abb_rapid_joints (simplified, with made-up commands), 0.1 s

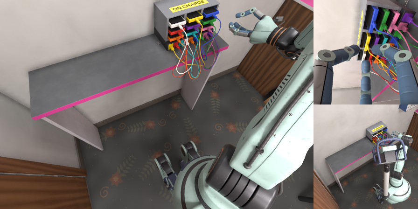R joints 64 24 110 101 80 63, 426 -363 1030, 96 20 -17, -23 31 -92, 26, tips 0 -21 147, 18 10 147, -18 11 147. Torso joints 158. Base. Head -25 62. Camera 40 183 1389, 43 -20 -88, -42 -91 0
MoveAbsJ [63.7,24.1,110.3,101.3,80.3,62.9], v10, fine, tool0;
g_MoveTo 26.5;
Set_thumb [0.0,-21.4,146.7];
Set_index [18.4,10.3,146.8];
Set_middle [-18.3,10.8,146.5];
Set_torso [157.7];
Set_base [0.0,0.0,0.0];
Set_head [-25.0,61.9];

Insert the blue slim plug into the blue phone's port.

MoveAbsJ [64.3,23.8,110.4,100.6,80.9,63.2], v60, fine, tool0;
g_MoveTo 26.6;
Set_thumb [0.0,-21.3,146.8];
Set_index [18.2,10.1,146.7];
Set_middle [-18.4,10.8,146.5];
Set_base [0.2,0.0,0.0];
Set_head [-24.9,61.8];
